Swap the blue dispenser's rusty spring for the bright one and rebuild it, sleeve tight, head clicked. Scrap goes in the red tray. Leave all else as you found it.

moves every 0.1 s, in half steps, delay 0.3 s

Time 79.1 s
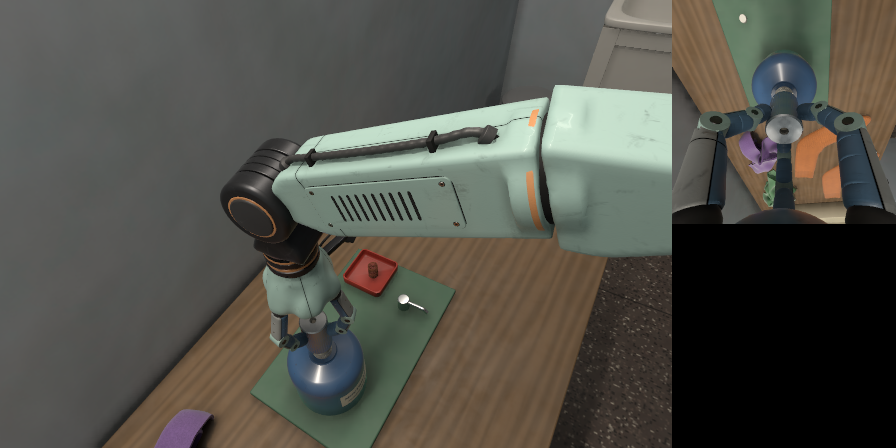C547 R478627322500600500530500405032t500476646i521512646m479512646e554542286

R500512500
hold
Rt500526487i468480478m531483480
Rt500529484i465478474m534481476
R500502500500506500500t500532482i462477470m537480472
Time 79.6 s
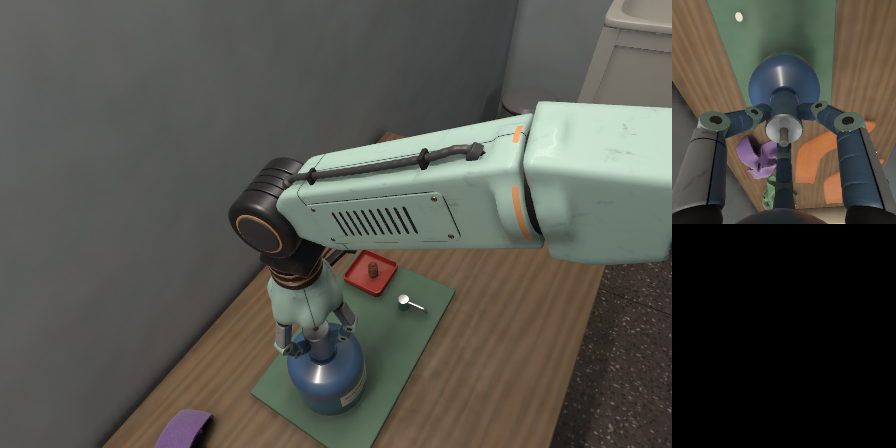C547 R478632322500600500530500405032t500476646i521512646m480512646e553543287

R500502500498530501500
R499502498498560501500
R499502498500582500500m536479472
R499502498500594500500
R499502498498600501500
R500502500497602500500
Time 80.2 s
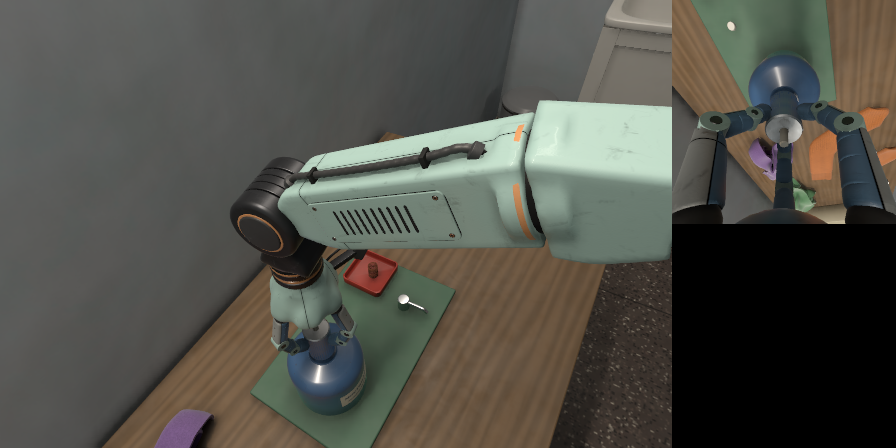C547 R478632322499600500507500400031t500476646i521512646m480512645e554543287

R500502500497602500500
R499502498500604500500
R499502498500602500500
R499502498498604501500
R499502498498604501500
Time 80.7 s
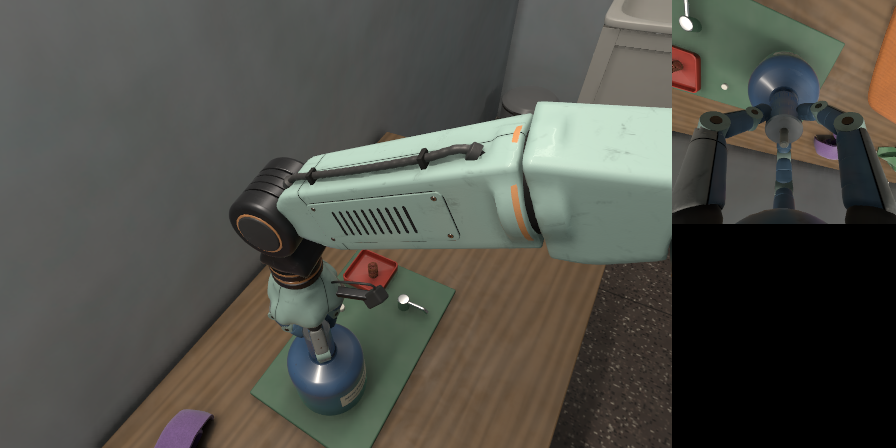C547 R478632322500600500425500434031t500476646i521512646m480512645e553543287

R499502498498604501500
R499502498498600501500
R499502498498602501500
R499502498500602500500
R499502498500602500500
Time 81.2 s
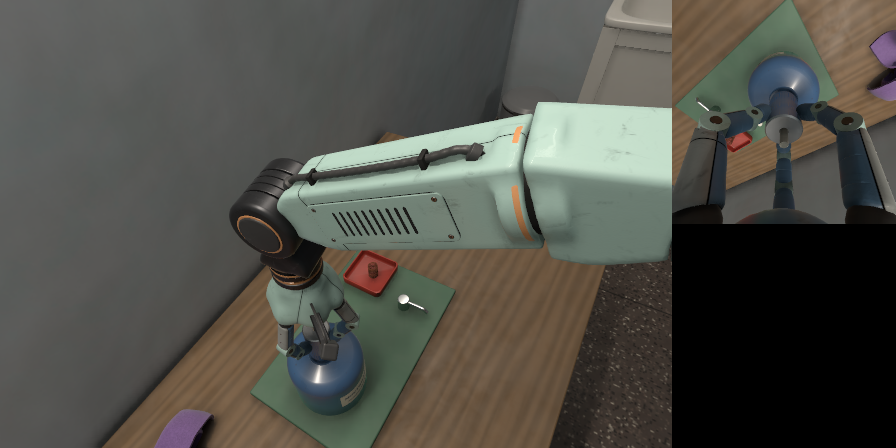C547 R478632322500600500403500524031t500476646i520512646m479512645e553543287

R499502498498602501500
R499502498498604501500
R499502498500604500500
R499502498500604500500
R499502498498602501500
